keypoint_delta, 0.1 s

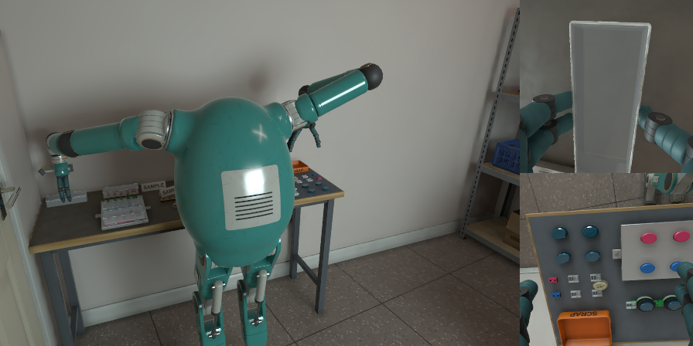R 205 501 1559, 1 100 0, -93 1 -37, 126, tips 0 -75 146, 12 74 147, -12 74 147. L -803 678 1384, 7 99 -15, -40 17 90, 52, tips 0 35 145, 12 -35 146, -12 -35 146. Base. Camera 722, 1 38 93, 100 -1 0

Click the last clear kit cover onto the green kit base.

R500500500i500500500m500500500 L504490501506498486494502512t500486497i500510498m500511498 B500500500
